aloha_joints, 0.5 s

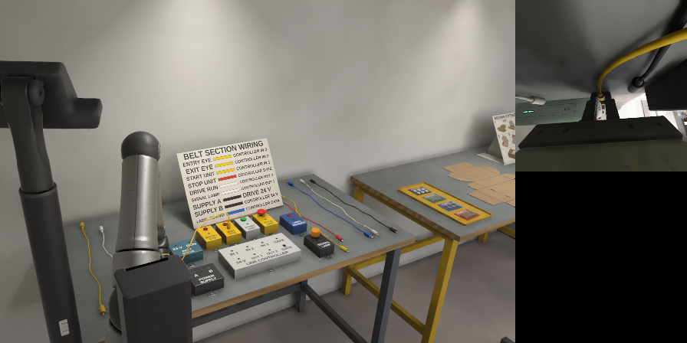R joints 22 42 0 120 -15 70 -6, 265 -149 15, -79 5 -62, -6 -100 -1, 13. Torso joints 515. Base. Camera -748 166 882, 79 -47 -39, -50 -87 3
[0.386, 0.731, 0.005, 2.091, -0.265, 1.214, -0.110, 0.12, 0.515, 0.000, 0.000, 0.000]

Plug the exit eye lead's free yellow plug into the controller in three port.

[0.430, 0.543, -0.004, 2.112, -0.268, 1.269, -0.187, 0.00, 0.515, 0.000, 0.000, 0.000]
